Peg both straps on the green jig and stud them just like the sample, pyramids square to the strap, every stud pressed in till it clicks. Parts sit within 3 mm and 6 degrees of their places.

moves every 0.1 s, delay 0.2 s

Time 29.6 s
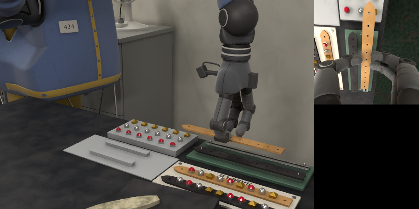C519 R540586449499600501555500583018t500478659i515519661m485519660e435464454

R502500501
hold
hold
hold
hold
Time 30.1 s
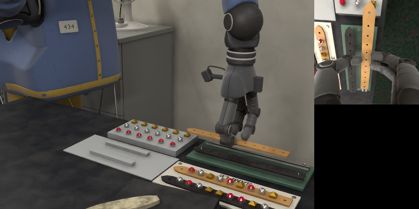C519 R542588449500600500555500583018t500478659i515519661m485519660e438466454

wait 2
R507501497
R515503492
R518502490
R516500491
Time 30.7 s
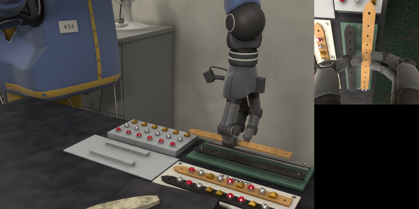C519 R544589447500600500555500583018t500478659i515519660m485519660e439466455

R512499494
R508500496
R505501498
R502501499
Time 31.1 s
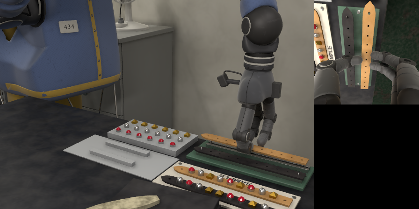C519 R551589443500600501555500583018t500478659i515519660m485519660e445469457

R500502501
R500502501
R500502501
R500503501e504503501
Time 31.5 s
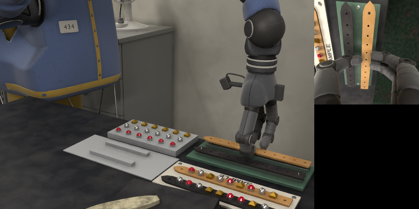C519 R552591442500600500555500583018t500478659i515519660m485519660e447470458

R500503502
R500501502
hold
hold
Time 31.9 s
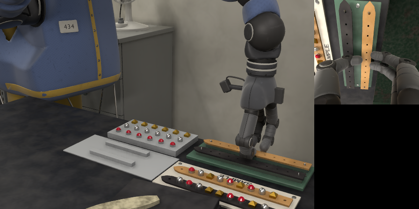C519 R552592442500600500555500583018t500478659i515519660m485519660e447471458

R500501501t500504498i500497499m500497499
Rt500500501i500499500m500499500
Rt500498500i500502500m500502500
Rt500497500i500503500m500503500
Rt500495499i500505500m500505500
Ri500504500m500504500
Rt500496500i500503500m500503500
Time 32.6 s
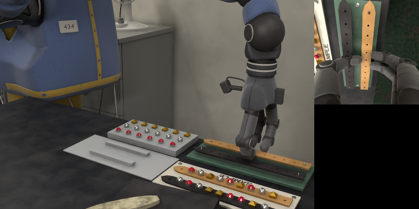C519 R552593442500600500555500583021t500477659i515520660m485520660e448471458

Rt500497501
Rt500497501
hold
R499497501
R499492501t500498502
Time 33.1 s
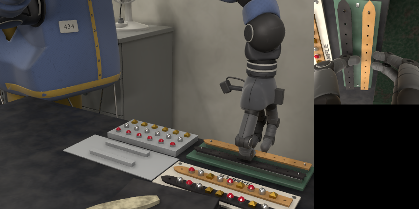C519 R552593442500600500555500583029t500473658i515524661m485524660e448471458

R500487502
R500483502t500502500
R496485503500499500500t500507499i500494499m500494499
R489491506500498500500t500507499
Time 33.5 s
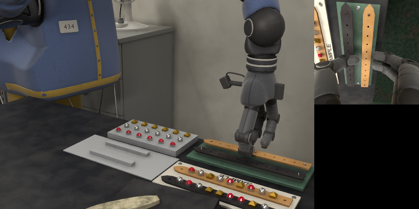C519 R552589443500600500555500583031t500471660i515524661m485524660e447470458

R479496511500496500500m500495500
R469497516500494500500t500503500i500496500m500496500e474491489
R463497519500494500500t500503500e470490489
R462498520500494500500t500503500e469493488
